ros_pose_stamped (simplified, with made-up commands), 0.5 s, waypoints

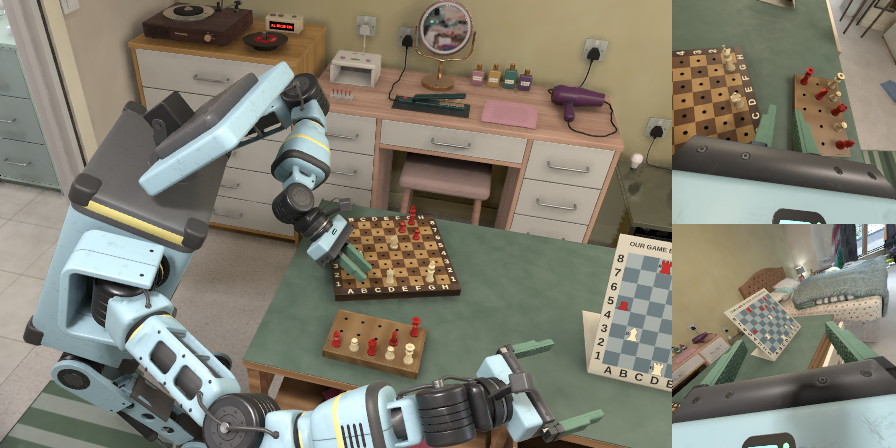R 787 -454 1169, 93 35 -8, 34 -93 -15, 110. L 505 -74 1037, 72 -30 -62, -38 -93 1, 23. Base. Camera 431 -981 1848, 1 80 -60, 100 0 2
right_pose: {position: {x: 0.7865, y: -0.4535, z: 1.1693}, orientation: {x: -0.731, y: -0.077, z: -0.656, w: 0.170}}
right_gripper: {position: 0.1100}
left_pose: {position: {x: 0.5048, y: -0.0738, z: 1.0370}, orientation: {x: 0.885, y: -0.171, z: 0.424, w: 0.088}}
left_gripper: {position: 0.0227}
base: {forward: 0.0000, left: 0.0000, turn_left: 0.000}

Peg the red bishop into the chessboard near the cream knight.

right_pose: {position: {x: 0.7866, y: -0.4534, z: 1.1684}, orientation: {x: -0.731, y: -0.077, z: -0.656, w: 0.170}}
left_pose: {position: {x: 0.4470, y: -0.2009, z: 1.0180}, orientation: {x: 0.841, y: -0.312, z: 0.412, w: 0.158}}
